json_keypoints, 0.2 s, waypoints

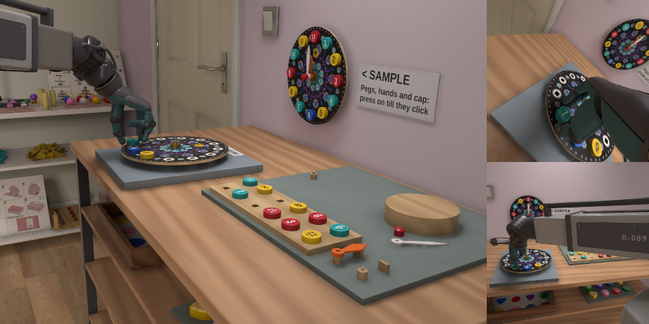R 598 390 67, 0 2 -100, 100 5 0, 38, tips 15 21 122, 24 74 123, 6 74 123, -9 30 77, -18 32 68. Base. Camera 137 -738 350, 55 79 -27, 82 -57 2
{"arm": {"points": [597.7, 387.2, 187.2, 569.1, 388.1, 67.2, 626.6, 391.1, 67.3], "thumb": [15.2, 21.3, 122.1], "index": [23.8, 73.9, 122.8], "middle": [6.4, 73.9, 123.0], "ring": [-8.5, 30.4, 76.5], "little": [-18.0, 31.6, 68.5]}, "base": [0.0, 0.0, 0.000]}

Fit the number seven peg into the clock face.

{"arm": {"points": [597.4, 387.1, 195.9, 561.1, 387.3, 75.8, 634.5, 391.5, 76.1], "thumb": [15.2, 12.0, 122.1], "index": [23.8, 83.1, 122.8], "middle": [6.5, 83.6, 123.0], "ring": [-9.1, 30.7, 77.1], "little": [-18.2, 32.7, 70.3]}, "base": [0.3, -0.1, 0.000]}
